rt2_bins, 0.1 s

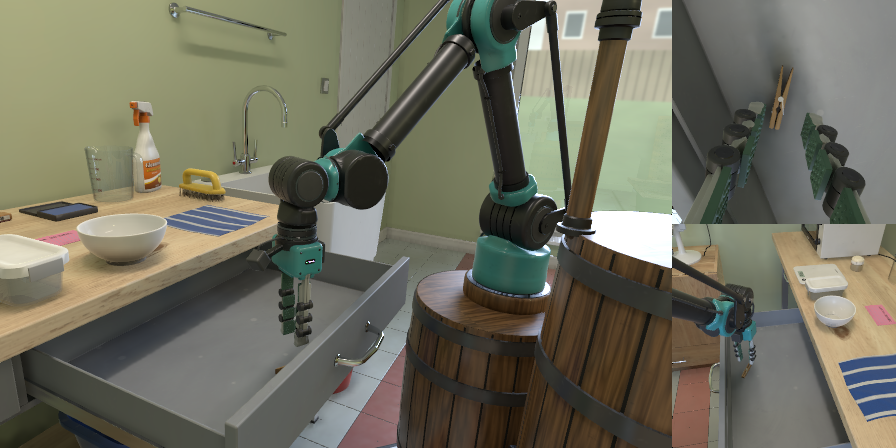R 67 525 79, 0 0 -100, 96 29 0, 34. Camera -598 694 465, 91 -32 -28, -32 -95 5

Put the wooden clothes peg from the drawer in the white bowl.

0 127 127 117 128 128 128 181
